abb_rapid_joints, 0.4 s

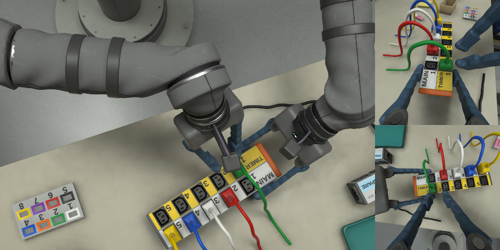R joints 73 5 -86 68 76 -84 81, 674 58 90, 42 7 -90, 18 -98 0, 28. L joints 59 19 -59 39 121 -70 114, 720 99 33, 20 -69 -69, -98 -16 -12, 77. Camera 690 -20 854, -12 5 -99, 38 93 0
T_ROB_R: MoveAbsJ [72.7,4.8,-86.1,67.5,76.2,-84.1,81.2], vmax, fine, tool0;
T_ROB_R: g_MoveTo 27.5;
T_ROB_L: MoveAbsJ [58.7,18.6,-58.7,39.2,120.8,-70.1,114.5], vmax, fine, tool0;
T_ROB_L: g_MoveTo 77.0;

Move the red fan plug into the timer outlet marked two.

T_ROB_R: MoveAbsJ [72.0,3.8,-84.3,58.3,76.2,-79.3,71.5], vmax, fine, tool0;
T_ROB_L: MoveAbsJ [57.3,18.2,-58.6,38.4,119.5,-67.8,112.3], vmax, fine, tool0;
T_ROB_L: g_MoveTo 67.7;
